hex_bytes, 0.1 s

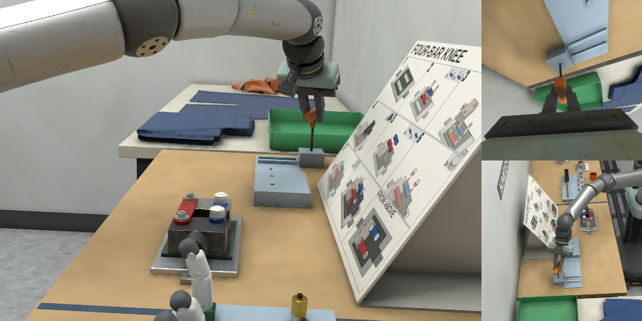R 155 174 1069, 23 81 54, -92 0 40, 17. Camera 282, 1 25 97, 100 -4 0

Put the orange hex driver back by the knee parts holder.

8157FD825800800800BA0
